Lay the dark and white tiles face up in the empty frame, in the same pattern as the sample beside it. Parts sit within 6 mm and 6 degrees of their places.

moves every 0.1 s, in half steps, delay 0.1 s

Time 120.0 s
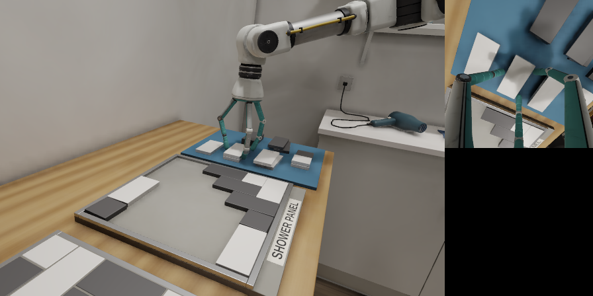C521 R520567432500600500591500458071t500459700i536521699m463521699e607466423

Rt500504500i496498500m504498500
hold
Rt500506499i493496499m507495499
Rm506496499
Rt500507499i494495499m506495499
Rt500508499i496495499m504495499
Rt500507499i497494499
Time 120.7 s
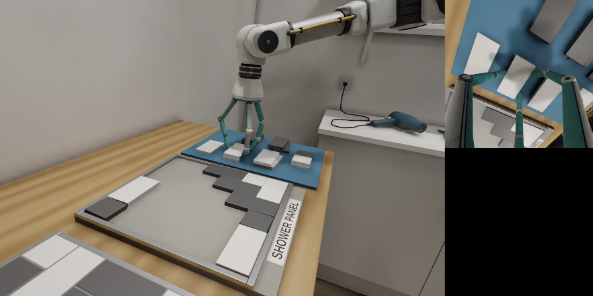C521 R520567432500600500591500458062t500461699i531519699m469519699e607466423

Rm503495499
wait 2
R497486489i498494500m502495500
R490476478501500503500
R475464452
R460458428503500505500
R445462398504498508500i498494499m501494499
R434470380504498508500e447494489
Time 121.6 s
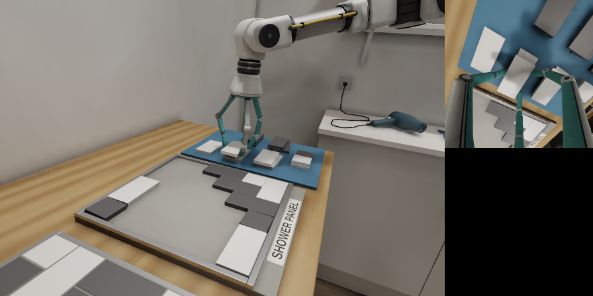C521 R516563426499600501591502458062t500461699i531519700m469519699e605465423

R426482365503498509500e433496485
R421488361503500509500
R419494359505500510500
R422496357503500509500
R422496357503500511500
